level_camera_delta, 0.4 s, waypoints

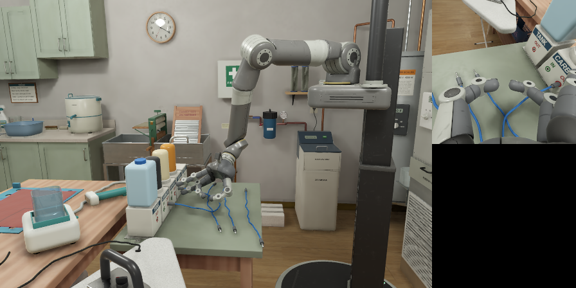R -42 457 1138, -43 60 -67, -87 -9 48, 18, tips 0 -22 158, 30 125 157, 0 20 160, -30 125 157. Camera 1276, 0 21 98, 100 2 0

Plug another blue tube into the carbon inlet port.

R527518478515446497499t500500500i500500500m500500500r500500500
